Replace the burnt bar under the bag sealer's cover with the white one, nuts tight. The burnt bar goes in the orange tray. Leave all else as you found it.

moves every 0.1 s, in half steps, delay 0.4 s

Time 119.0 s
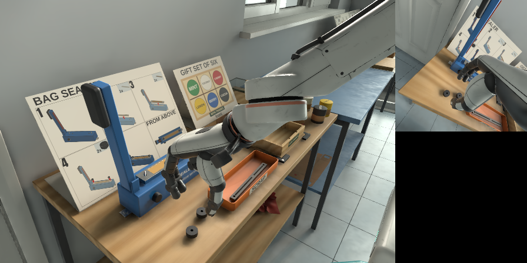C529 R501604362500600501422500562059t522523677i534602678m509606678r486557594l470556584e617486357

R502514502t499502500i500499500m500498500r500499500l501500500
R502512500t500502500m499500500r500499500
R502508500t500505500i500499500m500499500r500500499l500500499
R502504500t500502500i500501500r500501500l500500501
R502504500t500502500i500499500m500499500l500500501
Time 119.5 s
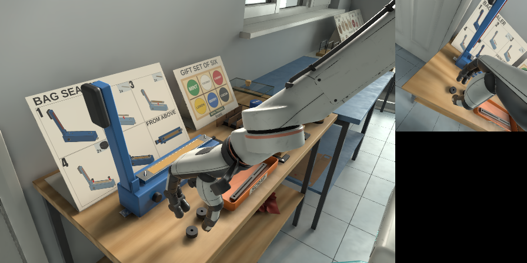C529 R501612361500600500422500562046t522530677i534597678m509599677r486557594l470556584e613487356

Rt500505499i500498500m500498500r500501498l500500499
Rt500501500i500501500m500500501r500500501l501500500
Rt500499500l501500500
Rl500500501
hold
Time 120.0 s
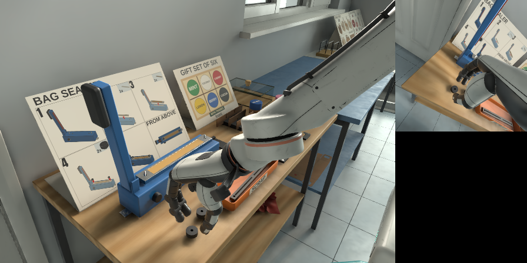C529 R501615361500600500422500562040t522535676i534596678m509597677r486557593l470555585e611488356

R500502502t500497500i500502500m500503499
R498516504
R496530504i500502500m500502500
R496536504
R496530504
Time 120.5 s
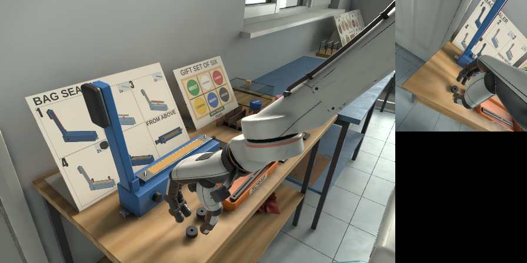C529 R501615361500600500422500562040t521536676i534597678m509597678r486557594l470555585e611488356

R498518504
hold
hold
Rt500503500i500498500m500497500
Rt500505500i500496500m500495500
